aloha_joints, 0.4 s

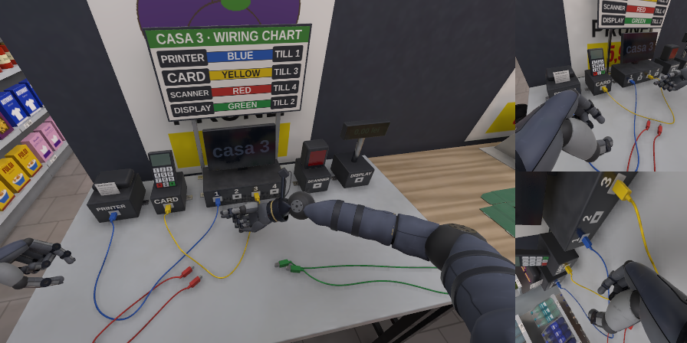R joints 51 41 -74 92 -80 27 -77, 566 -16 117, 7 100 5, 47 2 -88, 16, tips 15 25 125, 15 68 125, 6 43 74, -10 40 66, -22 39 59. L joints -18 63 20 111 105 -55 2, 442 331 178, -3 -65 -76, -98 17 -11, 13, tips 14 -27 124, 15 -67 125, 7 -44 74, -10 -40 66, -21 -39 59. Torso joints 730. Base. Head -12 40. Camera 133 -18 631, 75 -16 -64, -21 -98 0
[-0.322, 1.100, 0.351, 1.935, 1.834, -0.957, 0.030, 0.14, 0.014, -0.027, 0.124, 0.015, -0.067, 0.125, 0.007, -0.044, 0.074, -0.010, -0.040, 0.066, -0.021, -0.039, 0.059, 0.898, 0.720, -1.288, 1.602, -1.395, 0.464, -1.349, 0.16, 0.015, 0.025, 0.125, 0.015, 0.068, 0.125, 0.006, 0.043, 0.074, -0.010, 0.040, 0.066, -0.022, 0.039, 0.059, 0.730, 0.000, 0.000, 0.000, -0.214, 0.694]

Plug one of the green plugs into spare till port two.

[-0.322, 1.101, 0.351, 1.935, 1.833, -0.957, 0.031, 0.14, 0.014, -0.027, 0.124, 0.015, -0.067, 0.126, 0.006, -0.044, 0.074, -0.010, -0.040, 0.066, -0.022, -0.039, 0.059, 0.765, 0.911, -1.185, 1.751, -1.350, 0.429, -1.724, 0.16, 0.015, 0.025, 0.125, 0.015, 0.068, 0.125, 0.006, 0.043, 0.074, -0.010, 0.040, 0.066, -0.021, 0.039, 0.059, 0.730, 0.000, 0.000, 0.000, -0.214, 0.694]
